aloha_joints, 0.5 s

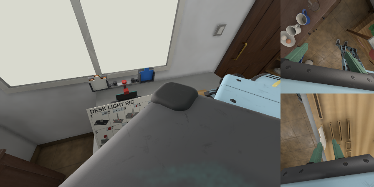R joints 98 144 -107 116 -97 73 -85, 5 -633 950, 0 0 -100, 84 -54 0, 30. L joints 7 116 12 105 117 -91 18, 347 479 1215, 0 0 -100, 0 -100 0, 110. Torso joints 510. Base. Head -49 43. Camera 77 -62 1440, 48 -55 -68, -75 -66 0
[0.122, 2.021, 0.205, 1.826, 2.043, -1.597, 0.320, 1.00, 1.710, 2.512, -1.870, 2.018, -1.692, 1.279, -1.475, 0.27, 0.510, 0.000, 0.000, 0.000, -0.851, 0.751]

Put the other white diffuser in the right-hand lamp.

[0.117, 2.022, 0.206, 1.825, 2.043, -1.595, 0.320, 1.00, 1.630, 2.535, -1.897, 2.005, -1.659, 1.187, -1.522, 0.27, 0.510, 0.000, 0.000, 0.000, -0.849, 0.751]
